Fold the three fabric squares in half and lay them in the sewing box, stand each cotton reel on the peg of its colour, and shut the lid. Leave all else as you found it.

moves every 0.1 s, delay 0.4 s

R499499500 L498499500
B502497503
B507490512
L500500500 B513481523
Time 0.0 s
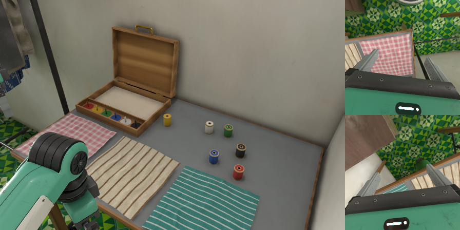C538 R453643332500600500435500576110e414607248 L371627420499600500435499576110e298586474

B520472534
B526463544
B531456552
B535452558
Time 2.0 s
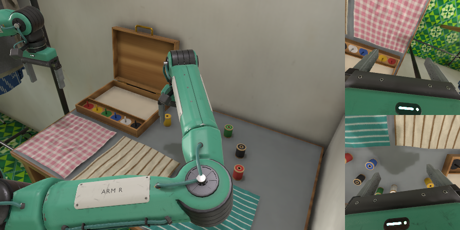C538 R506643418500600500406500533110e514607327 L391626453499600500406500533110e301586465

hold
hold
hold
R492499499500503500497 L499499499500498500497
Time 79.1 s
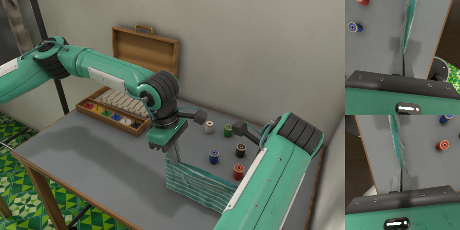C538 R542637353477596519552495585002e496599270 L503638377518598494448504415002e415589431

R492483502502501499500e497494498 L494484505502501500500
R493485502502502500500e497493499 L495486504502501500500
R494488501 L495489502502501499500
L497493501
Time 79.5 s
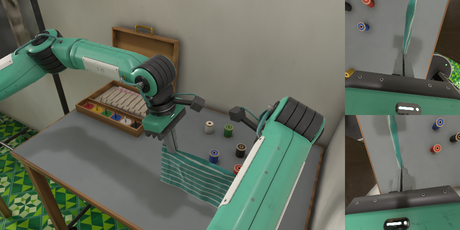C538 R539628353479595523554492584002e495597269 L501629379518598498446508417002e413584431

R498498501500500499500
hold
hold
hold
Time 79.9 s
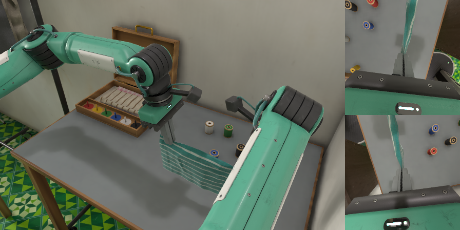C538 R537623354479595525556490582002e494595268 L499623380519598500445511417002e411582431

hold
hold
hold
hold
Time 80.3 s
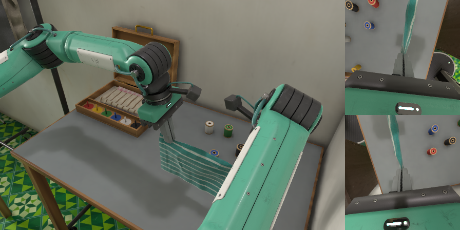C538 R537623354480595525556490582002e494595268 L499623380519598500445511417002e411582431

hold
hold
hold
B500500507
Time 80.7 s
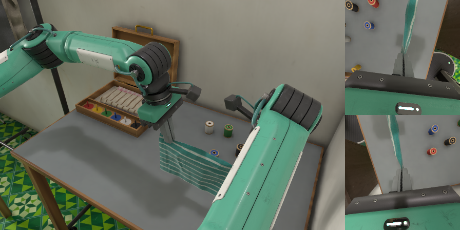C538 R537623354480595525556490582002e494595268 L499623380519598500445511417002e411582431

B500500519
R498498501500500500500 L498499502 B500500533
B500500545
B500500556
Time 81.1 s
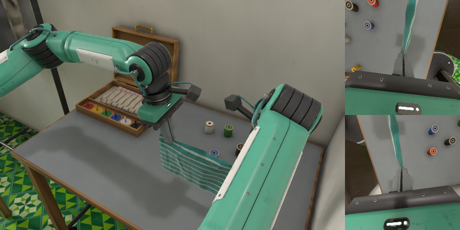C538 R537623354480595525555490583002e494595269 L499623380519598500445511417002e411582431

B500500564
B500500570
B500500573
B500500575
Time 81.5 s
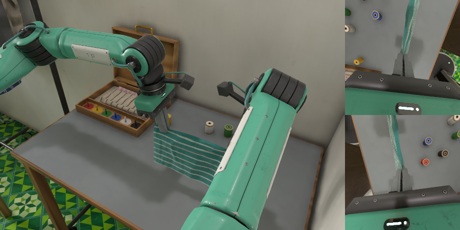C538 R534623375477595523546490588002e501595288 L493623396519598502454511412002e398582438

B500500574
B500500570
B500500564
B500500555
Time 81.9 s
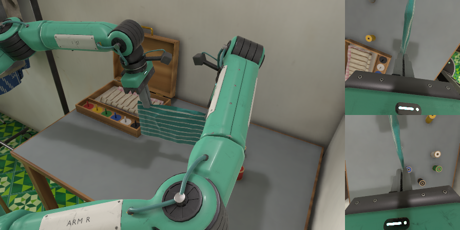C538 R521623412473595518526490596002e508595321 L477623425518598506474511404002e374582446

B500500543
B500500531
B500500517
R499499499
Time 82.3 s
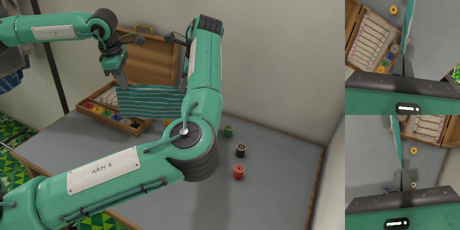C538 R502623445470595512506490599002e508595352 L456623449517598509494511401002e353582448

hold
hold
hold
hold
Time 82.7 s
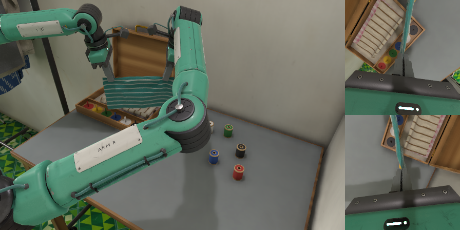C538 R493623457469595509499490599002e507595361 L447623457516598511502511401002e346582448

hold
hold
hold
L499499499
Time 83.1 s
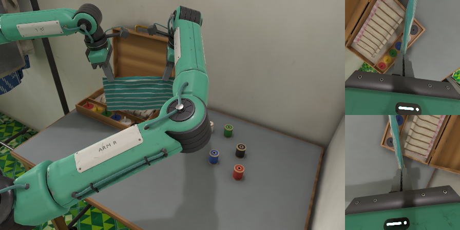C538 R493623457469595510499490599002e507595361 L447623456516598511502511401002e346582448

hold
hold
hold
hold
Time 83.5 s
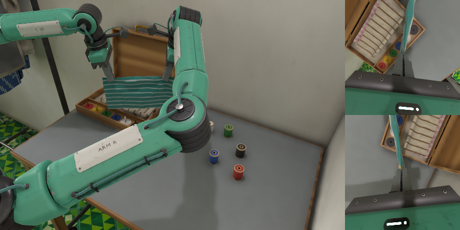C538 R493623457469595510499490599002e507595361 L447623456516598511502511401002e346582448

hold
hold
hold
hold
